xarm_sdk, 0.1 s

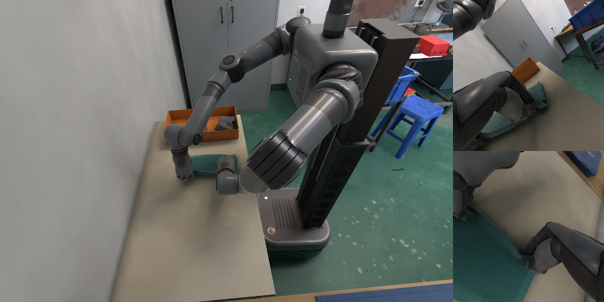R 559 101 24, 2 -43 -90, -6 90 -43, 0, tips 16 36 124, 24 51 125, 6 52 125, -13 48 121. L 388 92 26, 2 -41 -91, -5 91 -41, 0, tips 16 -36 124, 24 -52 125, 6 -53 125, -13 -48 121. Base. Camera 376 719 780, 2 -70 -71, -100 2 -4
right.set_servo_cartesian([559.4, 100.6, 24.2, -154.6, -0.3, -176.4])
right.set_gripper_position(0)
right.move_thumb(16.0, 35.6, 123.6)
right.move_index(23.8, 50.9, 124.9)
right.move_middle(5.6, 52.5, 124.7)
right.move_ring(-12.6, 47.7, 120.8)
left.set_servo_cartesian([387.5, 92.0, 26.1, -155.5, -0.3, -176.9])
left.set_gripper_position(0)
left.move_thumb(16.2, -36.4, 123.6)
left.move_index(23.9, -52.0, 124.8)
left.move_middle(5.6, -53.1, 125.5)
left.move_ring(-12.6, -48.1, 121.2)
base.move(0.0, 0.0, 0.0)

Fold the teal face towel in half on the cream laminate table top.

right.set_servo_cartesian([559.7, 100.1, 24.2, -154.6, -0.3, -176.4])
right.move_thumb(18.0, 40.5, 120.1)
right.move_index(24.3, 55.9, 123.9)
right.move_middle(5.6, 59.5, 123.1)
right.move_ring(-14.1, 60.8, 121.8)
left.set_servo_cartesian([387.8, 91.6, 26.2, -155.5, -0.3, -176.9])
left.move_thumb(17.7, -41.0, 120.0)
left.move_index(24.4, -58.0, 123.8)
left.move_middle(5.6, -59.1, 122.9)
left.move_ring(-14.2, -61.1, 121.7)
